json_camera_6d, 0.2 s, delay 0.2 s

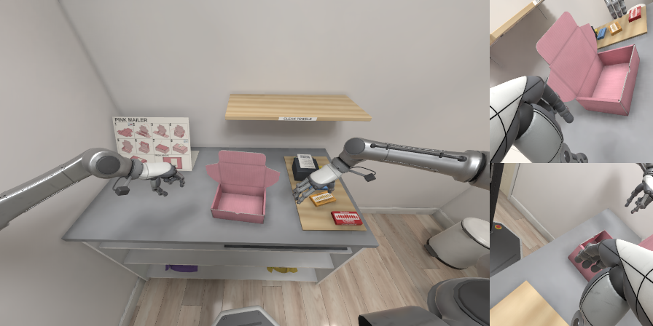R 282 137 658, 0 74 67, -97 16 -18, 104, tips 7 -23 126, 25 126 127, 7 126 127, -11 127 123. L -271 98 619, 6 70 71, -77 48 -41, 30, tips 13 -19 134, 16 -83 135, 6 -47 80, -11 -43 71. Base. Head -7 42. Camera 682, 0 -74 -68
{"right": {"position": [0.282, 0.137, 0.658], "rotation": [0.236, 0.651, -0.722, -0.972, 0.158, -0.176], "gripper": 0.104, "thumb": [0.007, -0.023, 0.126], "index": [0.025, 0.126, 0.127], "middle": [0.007, 0.126, 0.127], "ring": [-0.011, 0.127, 0.123]}, "left": {"position": [-0.271, 0.098, 0.619], "rotation": [0.630, 0.528, -0.569, -0.774, 0.485, -0.407], "gripper": 0.030, "thumb": [0.013, -0.019, 0.134], "index": [0.016, -0.083, 0.135], "middle": [0.006, -0.047, 0.080], "ring": [-0.011, -0.043, 0.071]}, "base": [0.000, 0.000, 0.000], "head": [-0.120, 0.739]}

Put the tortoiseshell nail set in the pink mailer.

{"right": {"position": [0.282, 0.138, 0.657], "rotation": [0.236, 0.651, -0.721, -0.972, 0.159, -0.175], "gripper": 0.104, "thumb": [0.007, -0.023, 0.126], "index": [0.025, 0.126, 0.127], "middle": [0.007, 0.126, 0.127], "ring": [-0.011, 0.127, 0.123]}, "left": {"position": [-0.271, 0.099, 0.618], "rotation": [0.630, 0.528, -0.569, -0.774, 0.485, -0.407], "gripper": 0.030, "thumb": [0.013, -0.019, 0.134], "index": [0.016, -0.083, 0.135], "middle": [0.006, -0.047, 0.080], "ring": [-0.011, -0.043, 0.072]}, "base": [0.049, -0.061, 0.062], "head": [-0.117, 0.740]}
